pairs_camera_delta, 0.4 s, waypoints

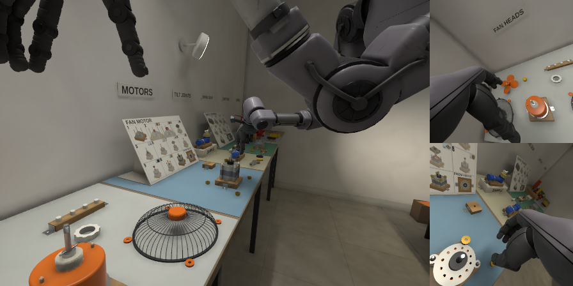R 120 32 947, -6 98 21, -6 -21 97, 31, tips 15 24 124, 23 70 125, 5 70 125, -11 40 65, -27 38 59. L -142 -88 223, -5 98 20, 100 4 5, 96, tips 15 12 123, 26 -105 124, 5 -106 125, -16 -106 122, -40 -102 103. Base. Camera 360, 5 -98 -20

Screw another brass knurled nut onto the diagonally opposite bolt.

R: position x=+63 y=+93 z=+28 rotation rx=+0.3 ry=-14.4 rz=-3.3 grip=+1 thumb thumb_x=+0 thumb_y=-1 thumb_z=+0 index index_x=+0 index_y=+0 index_z=+0 middle middle_x=+0 middle_y=+0 middle_z=+0 ring ring_x=+0 ring_y=+0 ring_z=+1 little little_x=+0 little_y=+0 little_z=+0 | L: position x=+0 y=+0 z=+0 rotation rx=-0.1 ry=+0.0 rz=+0.1 | base forward=+0 left=+0 turn_left=+0.0
